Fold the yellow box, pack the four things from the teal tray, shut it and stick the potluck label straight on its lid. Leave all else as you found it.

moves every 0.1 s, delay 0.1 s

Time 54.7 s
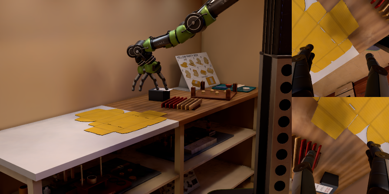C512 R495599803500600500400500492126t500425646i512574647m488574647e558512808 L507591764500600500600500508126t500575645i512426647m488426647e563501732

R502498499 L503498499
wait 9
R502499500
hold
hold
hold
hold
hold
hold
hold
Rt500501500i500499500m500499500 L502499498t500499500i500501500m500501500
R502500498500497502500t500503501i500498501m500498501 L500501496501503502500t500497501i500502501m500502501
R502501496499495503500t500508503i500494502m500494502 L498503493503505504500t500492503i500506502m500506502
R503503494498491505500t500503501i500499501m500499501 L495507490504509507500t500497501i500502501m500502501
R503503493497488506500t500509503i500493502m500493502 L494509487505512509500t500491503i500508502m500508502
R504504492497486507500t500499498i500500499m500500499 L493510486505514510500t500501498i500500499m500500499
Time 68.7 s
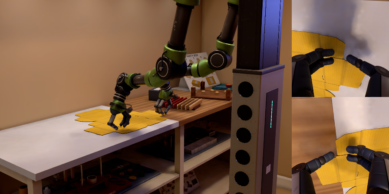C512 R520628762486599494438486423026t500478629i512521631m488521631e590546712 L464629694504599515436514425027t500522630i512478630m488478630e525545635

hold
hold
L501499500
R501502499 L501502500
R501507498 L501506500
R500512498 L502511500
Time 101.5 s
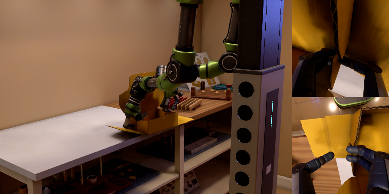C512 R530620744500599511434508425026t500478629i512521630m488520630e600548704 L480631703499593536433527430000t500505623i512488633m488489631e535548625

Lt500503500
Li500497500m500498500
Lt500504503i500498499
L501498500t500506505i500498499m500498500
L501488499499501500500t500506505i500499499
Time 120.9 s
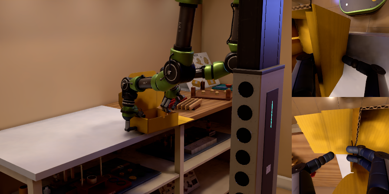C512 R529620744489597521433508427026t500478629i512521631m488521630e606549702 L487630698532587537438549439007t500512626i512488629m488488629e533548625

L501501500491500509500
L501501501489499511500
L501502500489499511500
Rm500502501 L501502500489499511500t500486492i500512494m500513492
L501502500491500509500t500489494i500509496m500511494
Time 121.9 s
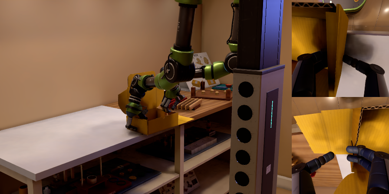C512 R529620744489597521433508427026t500478629i512521631m488522631e606548702 L486632698513597519432523431006t500512628i512489629m488489629e533547629

hold
Li500499500m500499500
Lt500503500i500497500m500497500
Rm500501502 Lt500503500i500498500
Lt500503500
Lt500502501i500499501m500498501
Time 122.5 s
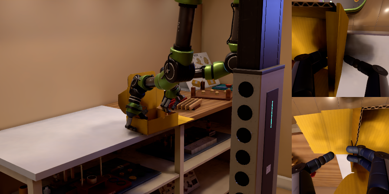C512 R529620744489597521433508427026t500478629i512521631m488522630e606549702 L486632698514597519432523431013t500516628i512485629m488485629e533547629

L501497499t500503501i500497501m500497501
Rm500501501 L501494499
L501489499501500499500t500504501i500495501m500495501
Ri500501500 L501483498i500496501
L501475498t500503501
L500467499498500502500
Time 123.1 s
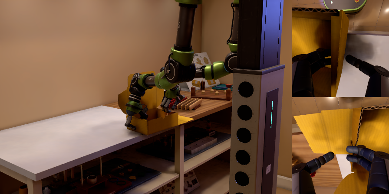C512 R529620744489597521433508427026t500478629i512521631m488521631e606549702 L487629697514597519432524431023t500521629i512481630m488480630e534548628

L499463498496500503500i500499500
L497465496495500504500
L494474493
Rm500502501 L491486490498500502500
L492495491
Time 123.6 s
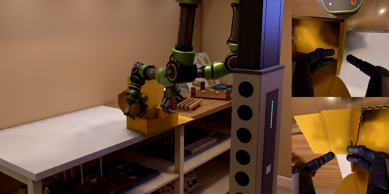C512 R529620744489597521433508427026t500478629i512522631m488521630e606549702 L485615696511598515431518430026t500522629i512479631m488479631e535548626

hold
Ri500500501m500502502 L498500497
L500500499
hold
hold
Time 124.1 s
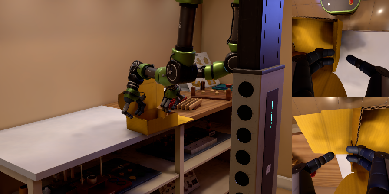C512 R529620744489597521433508427026t500478629i512521631m488521631e606549702 L483614694510598515431517430026t500522629i512479631m488479631e535548625

L501504500
L501508501
L501510501
L500510500
L500509500
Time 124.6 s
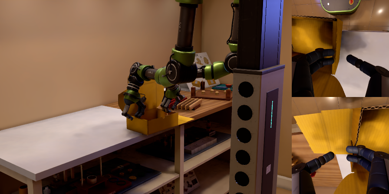C512 R529620744489597521433508427026t500478629i512521631m488521631e606549702 L483617694510598515431517430026t500522629i512479630m488479631e535548625

Rm500502501 L500509499
Ri500501500 L500510499
L500511498i500499503
Lm500499503
Li500498505
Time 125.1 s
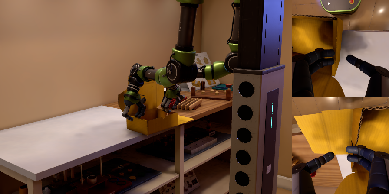C512 R530620744489597521432508427026t500478629i512521630m488522631e606548702 L483618695510598515431518430026t500522629i512480627m488480628e535548626

Lm500498504
Li500498506m500498505
Li500498507
L500510498i500497507
Ri500502501 Li500497507m500498505
Rm500501500 Li500497507m500497505
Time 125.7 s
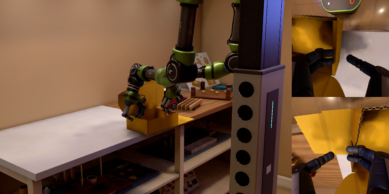C512 R530620744489597521432508427026t500478629i512521630m488522631e606548702 L483618694510598516431518430026t500522629i512479628m488479629e535548626

Li500497508m500497506
Li500496508
Rm500500501
Lm500496505
hold
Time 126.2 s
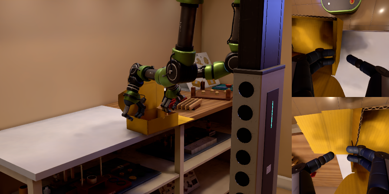C512 R530620744489597521432508427027t500478629i512521630m488522631e606548702 L483617694511598516431519430026t500522629i512479630m488479630e534548626

Li500495507
L500515498
L500517498m500496505
Li500495508
Ri500501502m500499500 Li500495508m500496505
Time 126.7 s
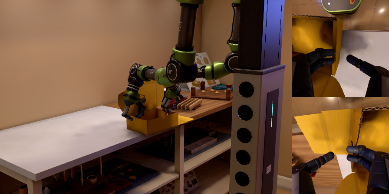C512 R530620744489597522432508427027t500478629i512522630m488522631e606548702 L483617694511598516431519430026t500522629i512479630m488479630e534548626

Rm500500499 L500517498
Li500494508
Ri500501501 Lm500495505
hold
hold
L501510499i500494509
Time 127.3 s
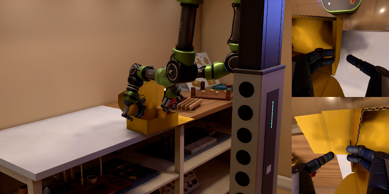C512 R530620744489597521432508427026t500478629i512521631m488521630e606548702 L483617694511598516431519430027t500522629i512478629m488479630e534548626

R500502500 L501502499t500502500i500492509m500493505
R500493500 L503496502497499504500i500491509
R501481500 L507492505497499508500t500502500i500491507m500493503
R507475500496499503500 L511494510496499513500t500503500i500487505m500496499
R517477499491499507500i500500499 L514498511495499515500t500506500i500494497m500498496
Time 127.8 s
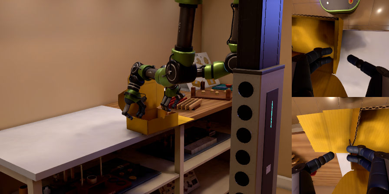C512 R529617744489597521433509427027t500478629i512522632m488521630e607549702 L484616695506599514431514429035t500524630i512471638m488472635e535548626

R526486498486498511500i500499499 L515504511495499514500i500500494
R530494498484498513500 L513510510496500512500t500506500i500500494m500497498
R530500498483498514500 L510517508497500509500i500500496m500497499
R529502498483498514500 L506523506t500504500m500497500
R529504499483498514500 L504527504t500504503i500497502m500497502
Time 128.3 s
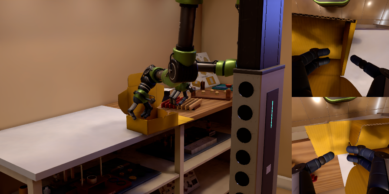C512 R540612743473596500435482426026t500478629i512521631m488521630e621548697 L489619700488599507430497429046t500532630i512469631m488469631e536548628

R531506500483497515500 L503528503t500503502i500498502
R533511504483497515500 L504527501t500502503i500498503
R535517507484497516500 L503524501i500499501m500499501
R536523511486497516500 L502520500
R537527513487496517500 L501516500
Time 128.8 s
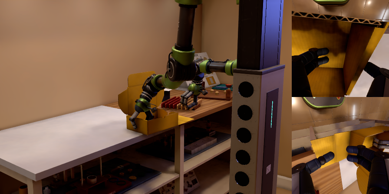C512 R553616744454585474446450432026t500478629i512521631m488521630e627546685 L490630701488599507430496429053t500536633i512466634m488466633e535547633

R533531514489497516500 L501510499
R527534514490497513500
R516536510494498508500 Lt500499499i500499502
R505535507497499504500
R493527499 Li500498503
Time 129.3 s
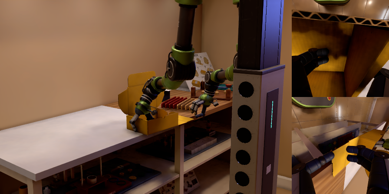C512 R563630750440569460461431439026t500478629i512521631m488521630e616547684 L490633701488599507430497428053t500536633i512467632m488466633e535546634

R485516492 Li500498504
R482506489 L500503498
R484502489 Lt500498500
R490500492 Li500497505
R495500496
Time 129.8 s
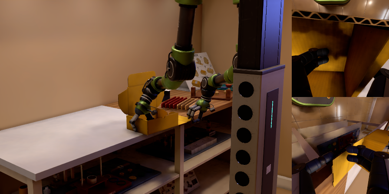C512 R558636747440569460461431440026t500478629i512521631m488521630e616547688 L490633701488599508430497428053t500536633i512467632m488466633e535547634

hold
Li500496505
hold
Lt500498500
Li500495505
hold
R499500500 Lt500497499
Li500494504
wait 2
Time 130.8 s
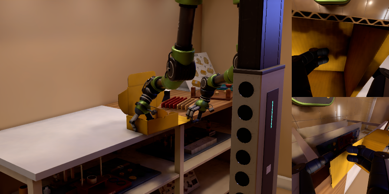C512 R557636746440569460461431440026t500478629i512521631m488521630e616547688 L490633701489599508430498429052t500536633i512467633m488466633e535547634

R499494500
R499488500
R498480501499500499500 Li500494505
R496475501
R494472502498499498500 Li500493505
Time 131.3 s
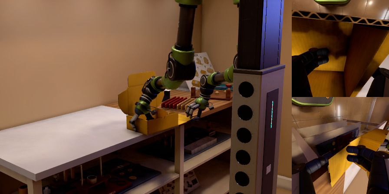C512 R556632747440569460460431440026t500478629i512521631m488521630e617547687 L490633701489599508430498429052t500535633i512466633m488466633e535547634

R492472502498499498500t500499500i500501500
R488473504
R485475506498500499500t500498500m500501500
R481478507498500499500i500501500
R479479508497500500500t500498500i500502500m500502500 Li500492505
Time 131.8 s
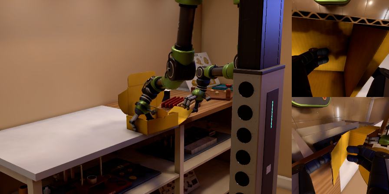C512 R552620748442570458459430441029t500476630i512522631m488522630e617547688 L490633701489599508430498429052t500535633i512466633m488466633e535547634

R478480507
R478480505497499501500t500498500i500503500m500503500
R479480501497499501500t500498500
R479479497497499501500t500497500i500504500m500504501 Lt500498500
R479479493497500502500
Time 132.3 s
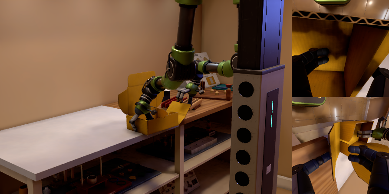C512 R543612750442568455460428444036t500472630i512525631m488525630e615548694 L490633701489599508430498429052t500535633i512466633m488466633e535547634

R479480490497500503500t500497499i500504499m500504500 Li500491505
R481482487497499503500i500502500 Lt500499499
R481483485496499503500t500497500i500503500m500503500
R482484484496499504500t500498500m500502500
R481486482495499506500t500498500i500502500m500502500
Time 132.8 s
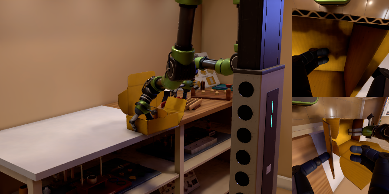C512 R535604746440564452462424447045t500467629i512529631m488529631e615548696 L490632701489599508430498429053t500535632i512466634m488466633e535547634

R481488481494499507500
R482490481493498507500 Li500490505
R484493483493498506500
R487495486493499506500t500501500
R489497489494499506500
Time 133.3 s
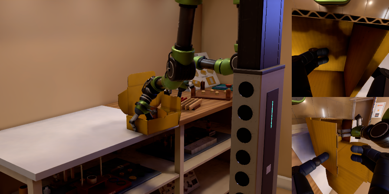C512 R527599738436554445470417453048t500466629i512531631m488531631e615548696 L490632701489599508430498429053t500535632i512466634m488466633e535547634

R490498490494499506500 Lt500499500
R491499490493498507500t500502501
R491500491492498508500
R492504492492499508500
R493506493494499507500
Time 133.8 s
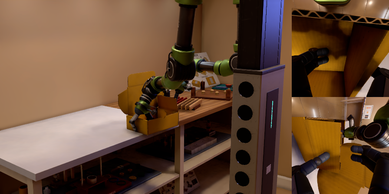C512 R523598734433541439480410462046t500467630i512531631m488531631e614548697 L490632701489599508430498429053t500535632i512466634m488466633e535547634

R496505494496500504500t500501500 Li500489504
R498503496498500502500
Rt500499500
Lt500499500i500489505
Rt500498501
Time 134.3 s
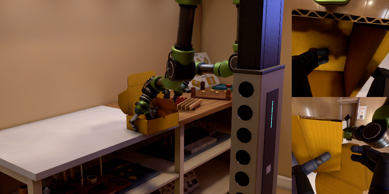C512 R521599732431535437485407466044t500469629i512531631m488531631e613548698 L490633701489599508430498429053t500535633i512466633m488466633e535547634

hold
R499502498501500499500t500501500i500499499m500499499
R498505497502500498500t500504499i500497499m500497499
R497507497503500497500t500507498i500495499m500495499 Li500489505
R497509496504501495500t500510496i500492498m500492498
R497509496506501494500t500508497
R497509496508502492500t500508498i500492498m500492498
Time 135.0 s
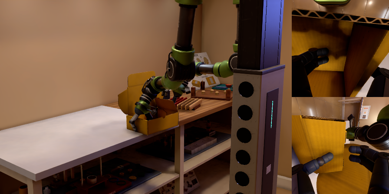C512 R521602732432540438481409462030t500478626i512525629m488525629e613548698 L490633701489599508430498429053t500535633i512466633m488466633e535547634

R497508497509502491500t500504500i500495499m500495499
R497507497511502490500t500505500i500494499m500494499
R497507497512502489500t500502501i500496500m500496500 L500502499501500499500i500488505
R497507498513502488500t500504500i500494499m500494499 L499497498504500495500
R498507498511503488500t500504500i500495500m500495500 L497492497506501493500t500497499i500499501m500502499
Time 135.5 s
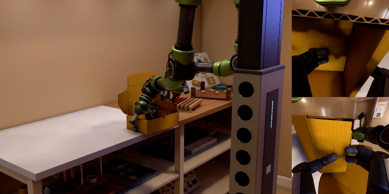C512 R520606731437557447468419450014t500486624i512517627m488517628e615548697 L490632701490599508430499429053t500535633i512465634m488466633e535547633

R498505498510502490500t500504500i500495500m500495500 L497490496505501494500t500492498i500508498m500506499
R499504498507502493500t500504500i500496500m500496500 L497489496504501496500t500488496i500516494m500509498
Rt500504500i500496501m500496500 L498490495504500496500t500489496i500513495m500509498
Rt500494505i500503504m500503503 L498490495504500497500t500491495i500509495m500508496
Ri500505505 L497490496504500497500t500502500i500501499m500500499
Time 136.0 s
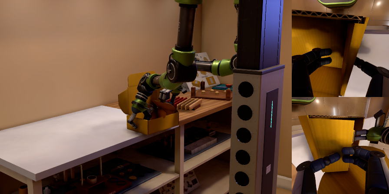C512 R519608731443570456457430443002t500492624i512511627m488511628e615548698 L488629700499599516430510430034t500525629i512474631m488474631e535548628

Rt500492505i500507505 L497491497503501497500t500501501i500501500m500501500
Rt500494504i500504502 L497493497
Rt500494503i500501500 L498495498
Rt500494503i500499499
L500499499
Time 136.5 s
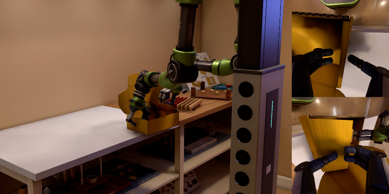C512 R519608731443570456457430443013t500485628i512516631m488515630e615548698 L487626699502598519429515431032t500525630i512476631m488476631e536548626

R501499499t500495503
hold
Rt500496503
R500501499
R500501499
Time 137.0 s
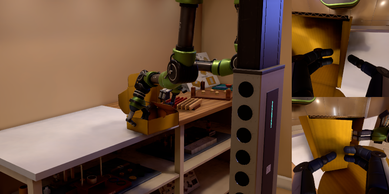C512 R519607731443570457457430443015t500483630i512516631m488515630e615548698 L487626699502598519429515431032t500525630i512476631m488476631e536548625

hold
hold
R500501499t500498501 L499498499t500499500i500501500m500501500
L498497498500500499500t500495498i500503499m500503499
R500502499 L498496497t500495500i500505500m500505500
Rt500498501 L498496497t500498499i500502499m500502499
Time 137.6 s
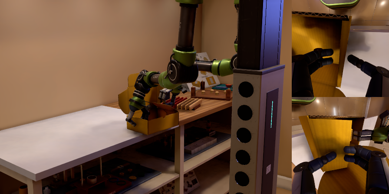C512 R519608731443570456457430443015t500483630i512516631m488515630e615548698 L487625699502598519429515431030t500524629i512477631m488477630e536548625

R500501499t500498501 L499497497500500499500t500495498i500504499m500504499
Rt500498501 L499497498t500496500i500505500m500505500
L499497498i500504501m500504501
L499497499t500497502i500504501m500504501
L500498499t500500501i500501500m500501500
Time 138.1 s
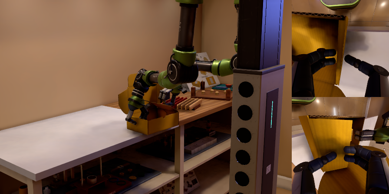C512 R519608731443570456457430443015t500483630i512516631m488515630e615548698 L486624698504598519430516431017t500517629i512483630m488483630e536548625

Rt500499501 Lt500496499i500503499m500503499
Lt500497500i500503500m500503500
Lt500495500i500505500m500505500
Lt500496501
Lt500501500i500505500m500505500
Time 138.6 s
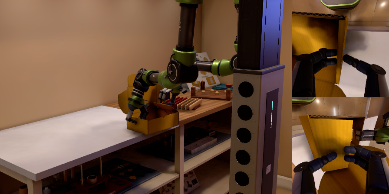C512 R519608731443570457457430443014t500484629i512516631m488515630e615548698 L486624698504598519430516431010t500514629i512487630m488487630e536548625

Lt500499500i500501500m500501500
Lt500495497i500503498m500503498
Lt500490494i500505497m500505497
Lt500488493i500507496m500507496
hold
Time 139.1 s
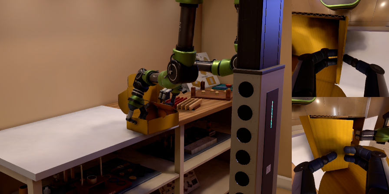C512 R519608731443570456457430443014t500484629i512516631m488515630e615548698 L486624698504598519430516431006t500513629i512489630m488489630e536548625

Li500507496m500508496
hold
Rt500498501
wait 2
R500501499503500497500
R500502498506501494500
R499503498511502490500
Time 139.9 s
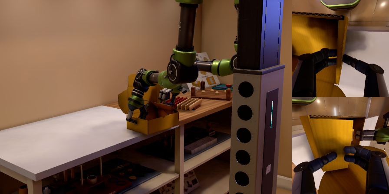C512 R519608731445572458456432442014t500484629i512516631m488515630e615548698 L486624698504598519430516431004t500511629i512489630m488490630e536548625

R499504498513503487500t500496502i500501500m500502500
R499504498515503484500
R500504499516503484500t500493502i500503500m500504500
R500504500515503484500t500492502i500503500
R501503501514503486500t500492501i500504500m500504500
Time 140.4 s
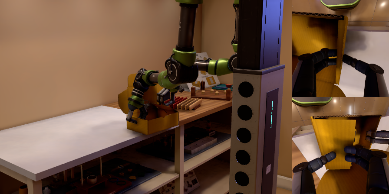C512 R519610731459588475442454432020t500480630i512517630m488517630e612549701 L486624698504598519430516431004t500511629i512489630m488490630e536548625

R501503501510502489500i500505500m500504500
R502502501507501492500t500498498i500507500m500504500
R503502501504501495500i500508501m500504500
R503502501503500496500t500498499i500509501m500505500
R503502501502500497500i500509501
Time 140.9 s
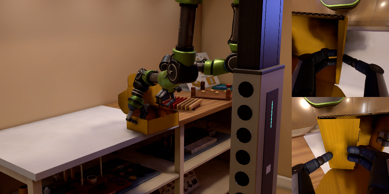C512 R520611732471595488435471429032t500475629i512524630m488523631e608549702 L486624698504598519430516431004t500511629i512489630m488490630e536548625

R502502501502500497500t500496500i500509501m500505500
R502502501502501497500t500496500i500509501m500504500
R502502501t500496500i500509501m500505500
R503502501t500496500i500509501m500504500
R503503501500500499500t500496502i500509503m500505502
